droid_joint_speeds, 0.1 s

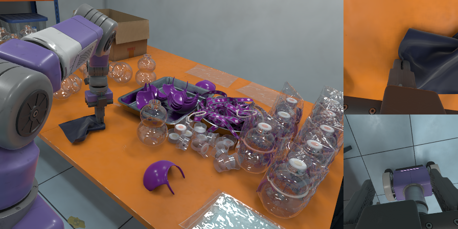R joints -33 53 -13 84 -10 52 31, 492 31 933, 0 0 -100, 0 -100 0, 94. L joints 121 62 -14 59 34 48 -167, -319 605 734, 0 0 -100, -35 -94 0, 2. Torso joints 229. Camera 392 72 1290, -49 71 -50, 78 62 12

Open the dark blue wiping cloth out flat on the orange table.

[0.01, 0.00, 0.00, 0.00, 0.00, 0.00, -0.01, 0.00, 0.04, -0.35, 0.06, 0.46, 0.06, -0.16, -0.10, 0.99, 0.000]
